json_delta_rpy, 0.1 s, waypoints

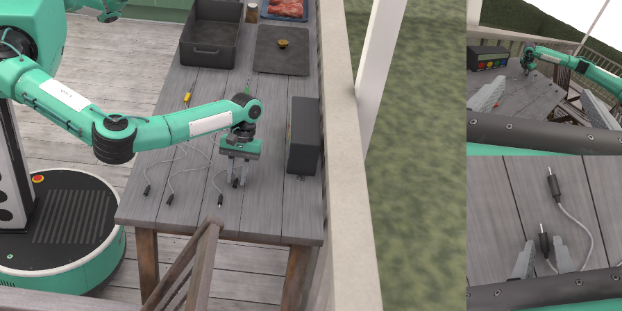R 696 -379 17, -9 -34 -93, -97 23 0, 27. L 453 177 328, 37 -93 -8, -89 -38 25, 110. Base. Camera 598 -1526 1054, 6 77 -64, 100 -3 5

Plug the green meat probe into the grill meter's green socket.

{"right": {"position": {"x": 0.2, "y": -0.1, "z": 0.8}, "rotation": {"roll": 0.3, "pitch": -0.1, "yaw": 0.7}, "grip": 0.00}, "left": {"position": {"x": 0.6, "y": -0.3, "z": -0.2}}, "base": {"forward": -0.5, "left": -0.1, "turn_left": 0.0}}
